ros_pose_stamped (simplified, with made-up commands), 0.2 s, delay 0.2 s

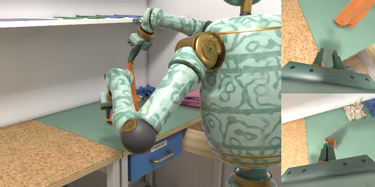R 556 111 1107, 57 10 -82, 18 -98 0, 2. L 411 311 925, 58 -27 -76, -42 -91 0, 29. Base. Camera -598 1001 1312, 75 -61 -24, -63 -78 0
right_pose: {position: {x: 0.5557, y: 0.1110, z: 1.1071}, orientation: {x: -0.950, y: -0.086, z: -0.300, w: 0.026}}
right_gripper: {position: 0.0022}
left_pose: {position: {x: 0.4105, y: 0.3110, z: 0.9254}, orientation: {x: 0.918, y: -0.201, z: 0.335, w: 0.074}}
left_gripper: {position: 0.0289}
base: {forward: 0.0000, left: 0.0000, turn_left: 0.000}

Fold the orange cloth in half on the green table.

right_pose: {position: {x: 0.5578, y: 0.0892, z: 1.0652}, orientation: {x: -0.954, y: -0.086, z: -0.285, w: 0.025}}
right_gripper: {position: 0.0038}
base: {forward: 0.0001, left: 0.0000, turn_left: 0.000}
